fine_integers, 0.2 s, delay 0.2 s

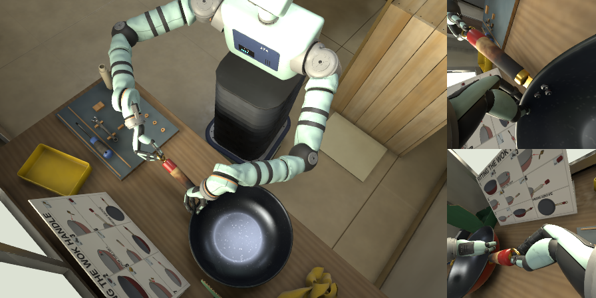R 637 -49 149, -13 96 -24, 89 1 -45, 0, tips 14 32 104, 16 43 106, 4 42 104. L 701 138 83, 46 28 -84, -11 96 26, 0, tips 13 -34 103, 18 -42 104, 4 -43 103. Base. Camera 905 305 1070, -39 -20 -90, -55 83 6
63736,-4885,14890,-15298,-10689,-6675,0,1353,3169,10435,1636,4319,10567,437,4177,10442,70078,13847,8291,-622,26177,3823,0,1293,-3400,10311,1777,-4245,10446,371,-4332,10327,0,0,0

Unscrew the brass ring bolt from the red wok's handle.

63581,-6431,15478,-16312,-5960,-4372,1689,1343,2169,10437,1635,5731,10469,439,5359,10470,70102,13851,8354,-637,26164,3810,43,2073,-7511,7205,1467,-1551,8548,501,-2444,8851,9,2,-1
